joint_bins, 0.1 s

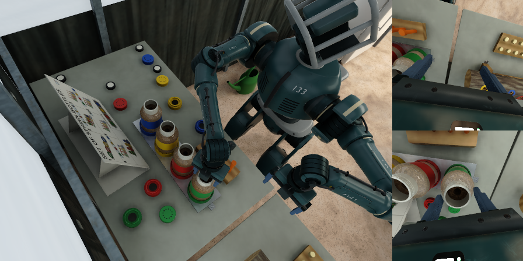R joints 106 -7 -108 59 114 -83 41, 498 82 164, -1 -1 -100, -35 94 0, 70. L joints 108 66 -86 119 106 -104 55, 369 278 242, 0 0 -100, 0 100 0, 110. Torso joints 353. Base. Camera 798 262 996, -39 -36 -85, -80 59 12

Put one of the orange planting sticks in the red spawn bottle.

131 130 131 131 128 126 127 163 128 128 128 128 128 128 128 255 128 128 128 128
